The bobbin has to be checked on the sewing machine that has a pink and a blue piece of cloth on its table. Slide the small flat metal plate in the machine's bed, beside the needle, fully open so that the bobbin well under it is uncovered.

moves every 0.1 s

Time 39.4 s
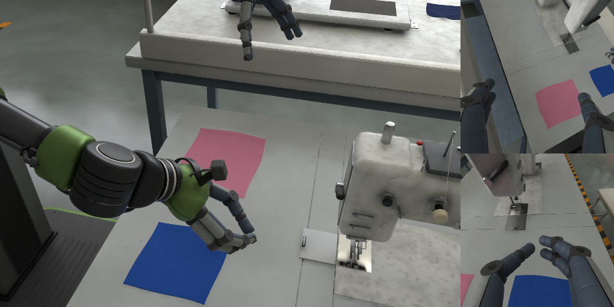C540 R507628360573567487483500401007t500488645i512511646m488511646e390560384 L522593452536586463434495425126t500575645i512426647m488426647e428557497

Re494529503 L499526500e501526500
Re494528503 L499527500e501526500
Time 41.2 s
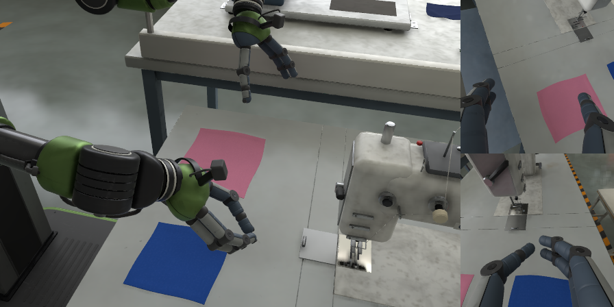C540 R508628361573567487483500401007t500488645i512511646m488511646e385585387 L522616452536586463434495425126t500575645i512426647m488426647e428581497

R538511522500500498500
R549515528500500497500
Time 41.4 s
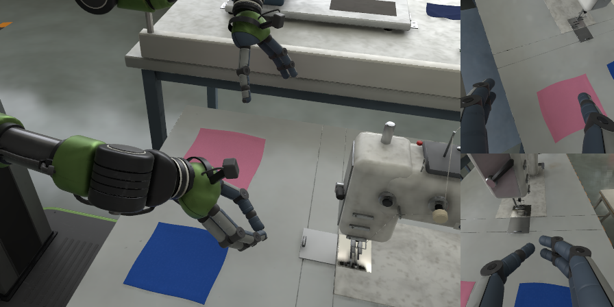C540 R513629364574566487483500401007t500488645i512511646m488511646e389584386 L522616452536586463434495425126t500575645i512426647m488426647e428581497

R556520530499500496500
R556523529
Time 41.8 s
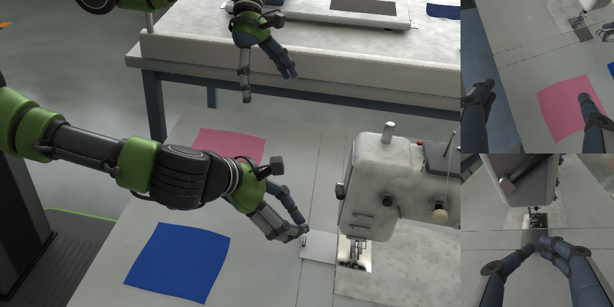C540 R532637373576564487483500401007t500488645i512511646m488511646e405579385 L522616452536586463434495425126t500575645i512426647m488426647e428581497

R524521508
R515518504
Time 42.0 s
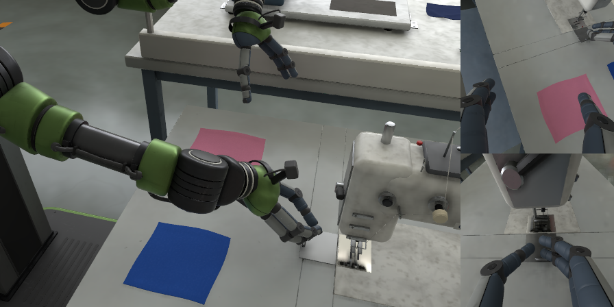C540 R536640375576563487483500401007t500488645i512511646m488511646e412576384 L522616452536586463434495425126t500575645i512426647m488426647e428581497

R507515501
R503511500
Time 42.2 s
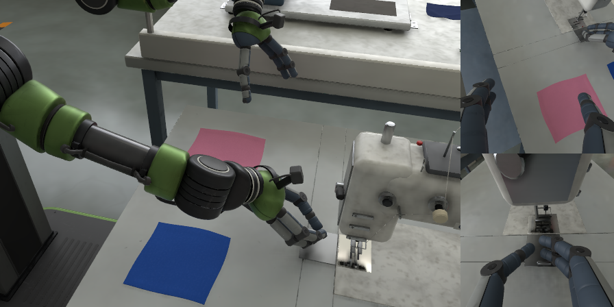C540 R539644375577563487483500401007t500488645i512511646m488511646e415574383 L522616452536586463434495425126t500575645i512426647m488426647e428581497

R501507500
hold
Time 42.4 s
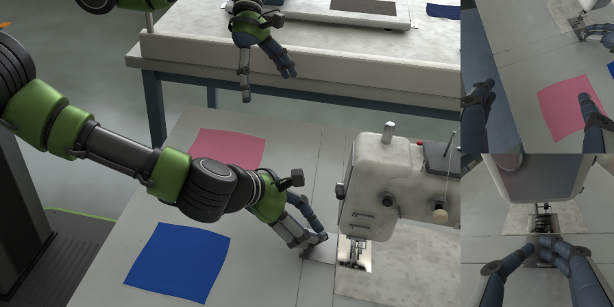C540 R539644375577562487483500401007t500488645i512511646m488511646e417573383 L522615452536586463434495425126t500575645i512426647m488426647e428581497

Rm500502501
hold
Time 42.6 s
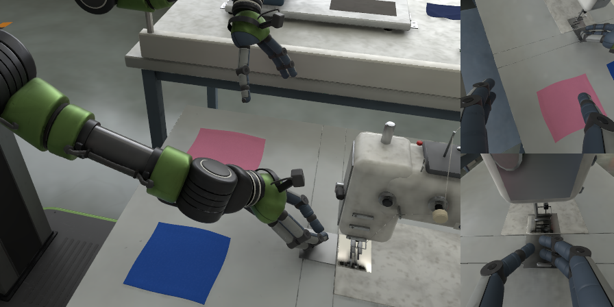C540 R539644375577562486483500401007t500488645i512511646m488510645e417572383 L522615452536586463434495425126t500575645i512426647m488426647e428581497

Rm500502502
Rm500503502
R496504501
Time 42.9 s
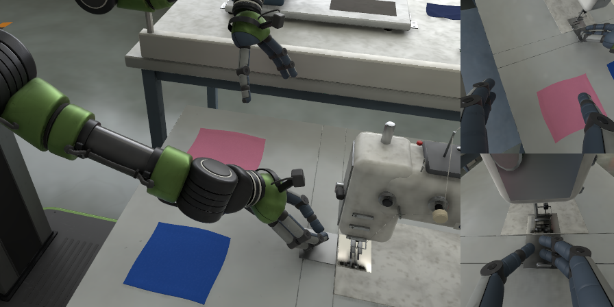C540 R539644375577562486483500401006t500488645i512511646m488510645e417572383 L522616452536586463434495425126t500575645i512426647m488426647e428581497

R493504502m500504503
R488504503
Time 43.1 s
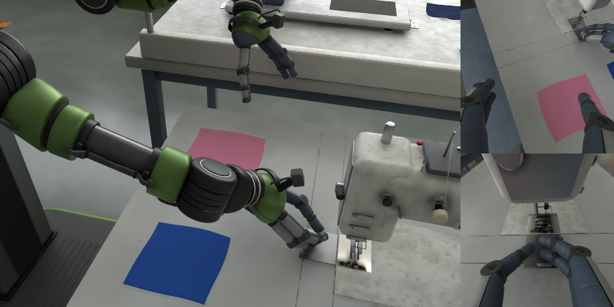C540 R539644375577562486483500401007t500488645i512511646m488511646e417573383 L522616452536586463434495425126t500575645i512426647m488426647e428581497

R482504505m500504503
R475505506
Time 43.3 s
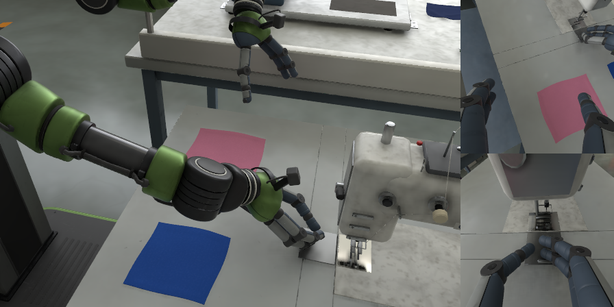C540 R537644376577562486483500401007t500488645i512511646m488512647e414574384 L522616452536586463434495425126t500575645i512426647m488426647e428581497

R471505507
R468505508
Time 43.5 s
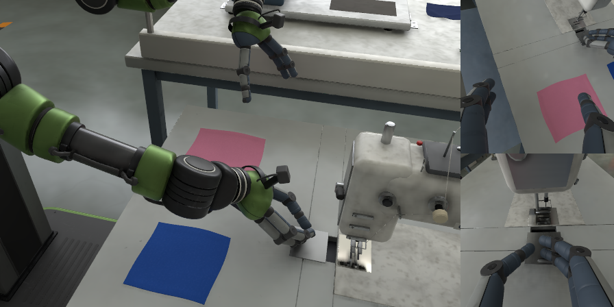C540 R534644377577562486483500401007t500488645i512511646m488512647e409577385 L522616452536586463434495425126t500575645i512426647m488426647e428581497

R468505508
R468505508
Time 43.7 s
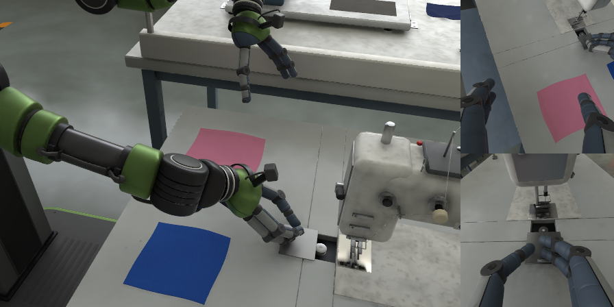C540 R528644378577562486483500401007t500488645i512511646m488512647e404580386 L522616452536586463434495425126t500575645i512426647m488426647e428581497

R468505508m500503501
R469505508
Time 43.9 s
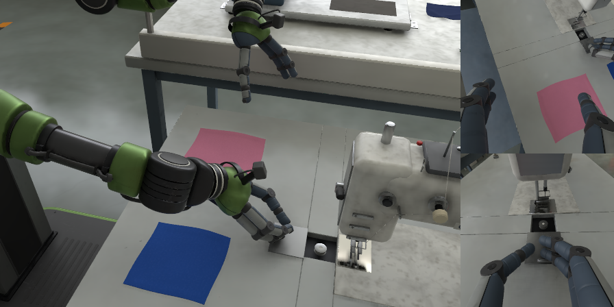C540 R524644379577562486483499401007t500488645i512511646m488512647e399582387 L522616452536586463434495425126t500575645i512426647m488426647e428581497

R471505507
R476505506
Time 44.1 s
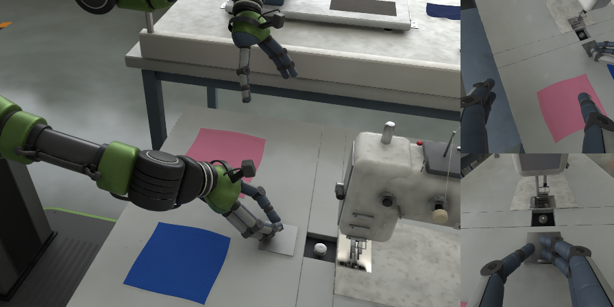C540 R519644380577562486483500401007t500488645i512511646m488512647e394583388 L522616452536586463434495425126t500575645i512426647m488426647e428581497

R481505505
R486505503m500503500
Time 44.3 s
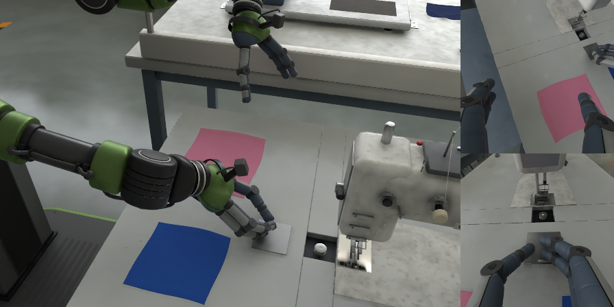C540 R517644381577562486483500401007t500488645i512511646m488512647e391584389 L522616452536586463434495425126t500575645i512426647m488426647e428581497

hold
hold
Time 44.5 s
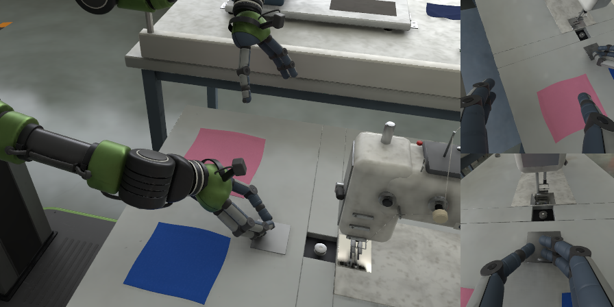C540 R517644381578562487483500401008t500488645i512511646m488513647e390584389 L522616452536586463434495425126t500575645i512426647m488426647e428581497

hold
hold
R493498501501500502500t500495500i500505500m500507500
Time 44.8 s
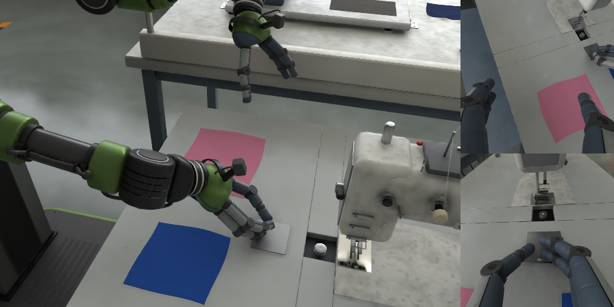C540 R517644381578562487483500401008t500488645i512511646m488513647e390584389 L522616452536586463434495425126t500575645i512426647m488426647e428581497

R492490502t500486500i500513500m500517500
R489476502501500503500t500479500i500521500m500527499
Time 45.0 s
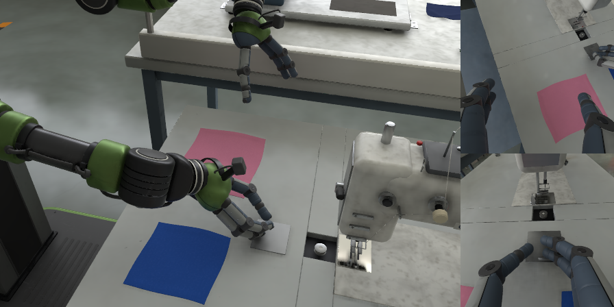C540 R516643381577563487483500401017t500483645i512515646m488518647e389584390 L522616452536586463434495425126t500575645i512426647m488426647e428581497

R486463503501500503500t500474500i500526500m500534498
R482455504501500503500t500473500i500528500m500531498
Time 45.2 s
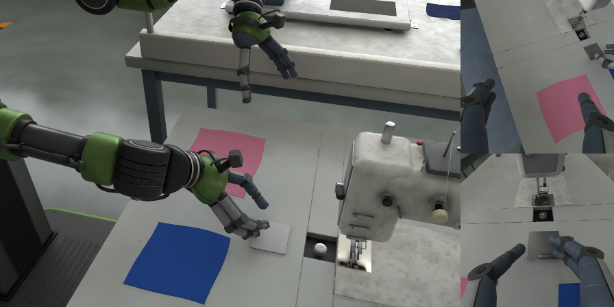C540 R514638382576564487483500401048t500468645i512530647m488536646e386585390 L522616452536586463434495425126t500575645i512426647m488426647e428581497

R477455506501500503500t500472500i500529500m500524500
R472457507500501503500t500475500i500529500m500519501
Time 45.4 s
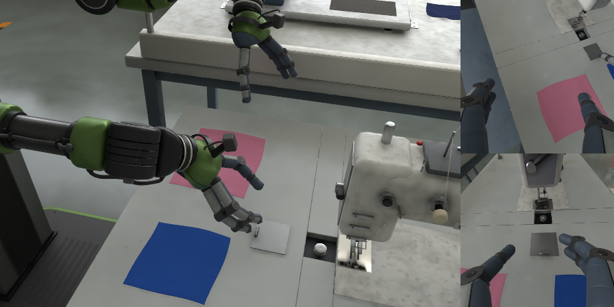C540 R512633382575565488484500401073t500456646i512542647m488550646e382586391 L522616452536586463434495425126t500575645i512426647m488426647e428581497

R470460508500500503500t500476500i500527500m500520501
R469466508
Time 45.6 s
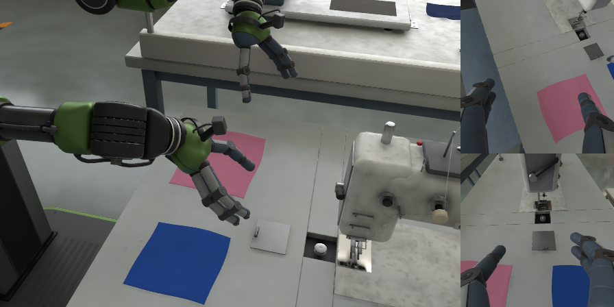C540 R506624384573567487483500401112t500436646i512565647m488565647e377586392 L522616452536586463434495425126t500575645i512426647m488426647e428581497

R472472507501500502500t500489500i500509499m500509500
R480482505
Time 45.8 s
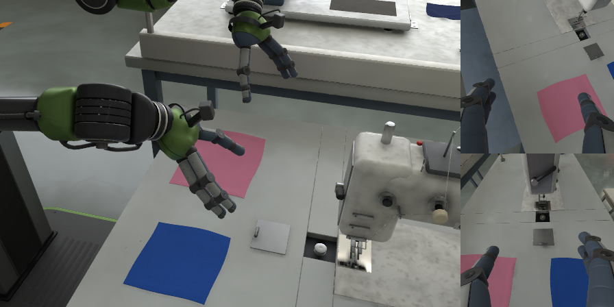C540 R501619385573568488483500401126t500428646i512573647m488574647e373586393 L522616452536586463434495425126t500575645i512426647m488426647e428581497

Rt500497500
hold
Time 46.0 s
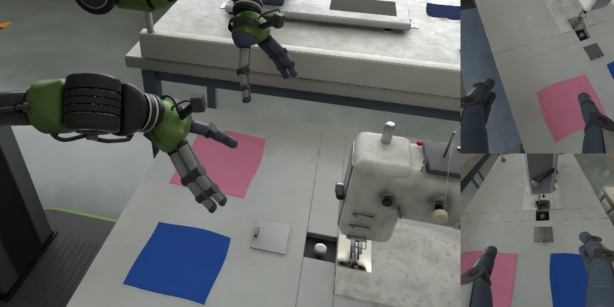C540 R498617386572568488483500401126t500425646i512573647m488574647e371587394 L522616452536586463434495425126t500575645i512426647m488426647e429581497

hold
hold
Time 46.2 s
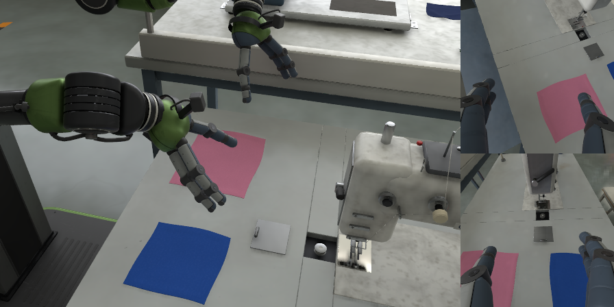C540 R498617386572568488483500401126t500425646i512574647m488574647e371587394 L522616452536586463434495425126t500575645i512426647m488426647e429581497

hold
hold
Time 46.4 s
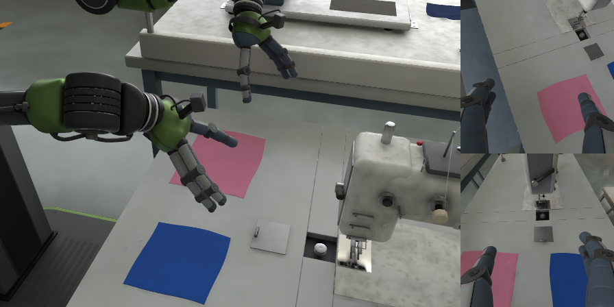C540 R498617386572568488483500401126t500425646i512574647m488574647e371587394 L522616452536586463434495425126t500575645i512426647m488426647e429581497

hold
hold
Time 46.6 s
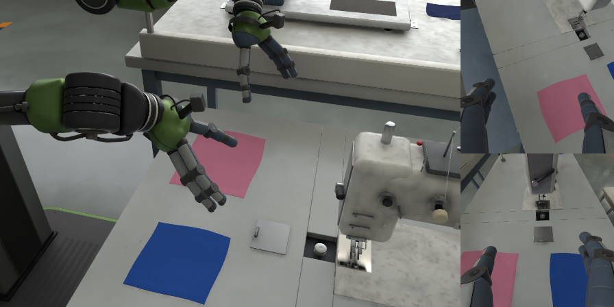C540 R498617386572568488483500401126t500425646i512574647m488574647e371587394 L522616452536586463434495425126t500575645i512426647m488426647e429581497

hold
hold
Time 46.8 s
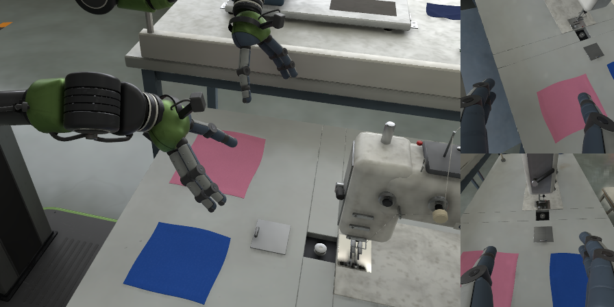C540 R498617386572568488483500401126t500425646i512574647m488574647e371587394 L522616452536586463434495425126t500575645i512426647m488426647e429581497

hold
hold
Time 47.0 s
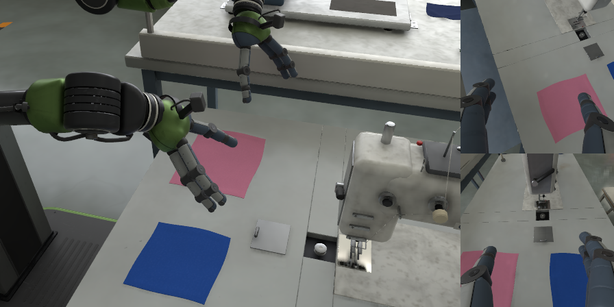C540 R498617386572568488483500401126t500425646i512574647m488574647e371587394 L522616452536586463434495425126t500575645i512426647m488426647e429581497

done
